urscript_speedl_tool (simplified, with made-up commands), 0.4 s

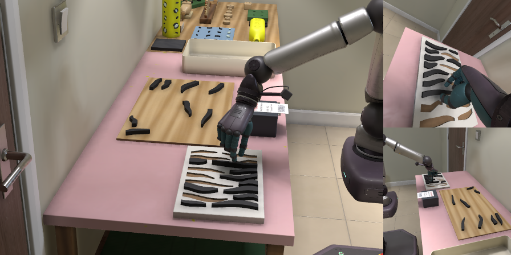R 139 718 1363, 0 100 0, -57 0 -82, 10, tips 15 29 124, 16 64 125, 6 43 74, -10 41 66, -21 39 60. Base. Camera 774, 1 42 91, 100 -2 0

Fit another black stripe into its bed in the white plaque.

speedl(in_tool([0.002, -0.001, 0.002, -0.02, 0.00, -0.68]), a=5)
rq_move(239)
set_thumb([0.001, 0.001, 0.003])
set_index([0.000, 0.000, 0.001])
set_middle([0.000, 0.000, -0.001])
set_ring([0.000, 0.000, -0.002])
set_little([-0.001, 0.000, -0.003])
set_base([0.000, 0.000, 0.000])
